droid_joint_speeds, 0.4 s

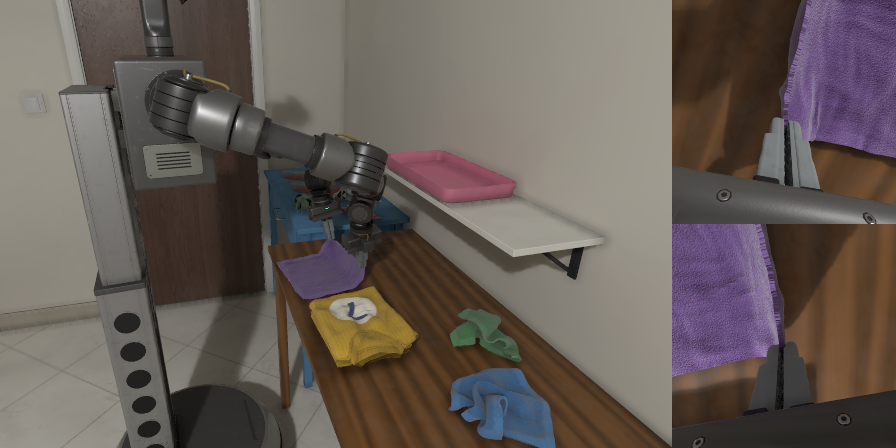R joints 71 17 -105 78 -52 -14 52, 546 -91 79, 12 20 -97, 99 8 14, 3. L joints 52 23 -71 82 -71 -34 46, 529 133 80, 16 -17 -97, -99 -7 -15, 3. Torso joints 859. Base. Camera 27 -1169 699, 35 86 -38, 93 -37 1

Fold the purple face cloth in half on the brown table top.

[-0.03, 0.23, 0.00, 0.69, 0.10, -0.61, 0.21, 0.97, -0.13, 0.17, -0.04, 0.65, 0.00, -0.43, 0.30, 0.97, 0.000, 0.000, 0.000, 0.000]
